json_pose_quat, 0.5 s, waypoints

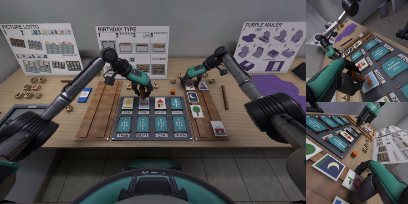R 586 -231 23, 0 1 -100, 0 100 1, 60, tips 15 9 125, 23 84 125, 6 83 125, -10 40 66, -21 39 60. L 451 52 98, -1 0 -100, -1 100 0, 18, tips 15 -31 124, 24 -65 125, 6 -63 125, -10 -43 55, -22 -42 50. Base. Head 0 48. Camera 127 0 493, 57 0 -82, 0 -100 0
{"right": {"position": [0.586, -0.231, 0.023], "rotation": [0.001, 0.002, -1.000, -0.007], "gripper": 0.060, "thumb": [0.015, 0.009, 0.125], "index": [0.023, 0.084, 0.125], "middle": [0.006, 0.083, 0.125], "ring": [-0.010, 0.040, 0.066], "little": [-0.021, 0.039, 0.060]}, "left": {"position": [0.451, 0.052, 0.098], "rotation": [0.003, 0.003, -1.000, 0.001], "gripper": 0.018, "thumb": [0.015, -0.031, 0.124], "index": [0.024, -0.065, 0.125], "middle": [0.006, -0.063, 0.125], "ring": [-0.010, -0.043, 0.055], "little": [-0.022, -0.042, 0.050]}, "base": [0.000, 0.000, 0.000], "head": [0.001, 0.846]}

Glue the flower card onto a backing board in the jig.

{"right": {"gripper": 0.052, "thumb": [0.015, 0.008, 0.125], "index": [0.023, 0.076, 0.126], "middle": [0.006, 0.081, 0.125], "ring": [-0.010, 0.041, 0.065]}, "left": {"gripper": 0.003, "thumb": [0.018, -0.057, 0.114], "index": [0.021, -0.050, 0.119], "middle": [0.006, -0.050, 0.119], "ring": [-0.010, -0.043, 0.056], "little": [-0.021, -0.042, 0.051]}, "head": [0.001, 0.844]}
